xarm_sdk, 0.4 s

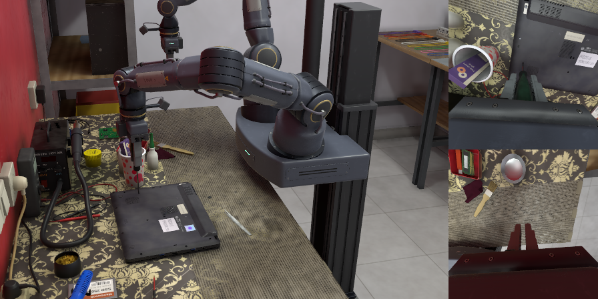R 341 -378 232, 0 0 -100, 0 -100 0, 8. L 509 115 128, 0 0 -100, -17 98 0, 26. Base. Camera 588 1452 747, -22 -89 -41, -97 23 1
right.set_servo_cartesian([341.1, -377.8, 232.4, -179.8, 0.0, 0.2])
right.set_gripper_position(59)
left.set_servo_cartesian([509.3, 114.9, 127.8, 179.9, 0.1, -170.1])
left.set_gripper_position(203)
base.move(0.0, 0.0, 0.0)

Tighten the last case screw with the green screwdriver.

right.set_servo_cartesian([341.4, -377.9, 232.5, -179.8, 0.0, 0.2])
right.set_gripper_position(68)
left.set_servo_cartesian([508.7, 114.9, 125.1, 179.9, 0.0, -209.9])
left.set_gripper_position(0)
base.move(-0.1, 0.0, 0.0)
